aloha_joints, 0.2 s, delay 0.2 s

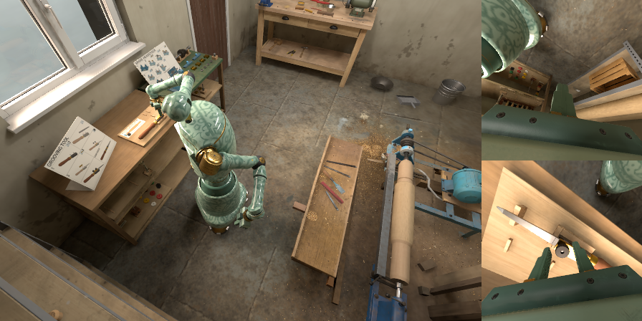R joints 98 126 -102 109 113 -89 -163, 191 -618 835, -1 0 -100, 14 99 0, 42. L joints -52 0 66 120 117 -98 -57, 67 456 748, 45 -25 -86, 51 86 1, 0. Torso joints 239. Base. Camera 294 927 2059, -29 -53 -80, -88 48 0
[-0.899, -0.007, 1.160, 2.100, 2.034, -1.715, -1.000, 0.00, 1.703, 2.201, -1.780, 1.909, 1.978, -1.549, -2.838, 0.38, 0.239, 0.000, 0.000, 0.000]

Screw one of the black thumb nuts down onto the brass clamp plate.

[-0.899, -0.008, 1.160, 2.102, 2.032, -1.715, -1.000, 0.00, 1.646, 2.190, -1.765, 1.906, 1.978, -1.502, -2.530, 0.00, 0.239, 0.000, 0.000, 0.000]
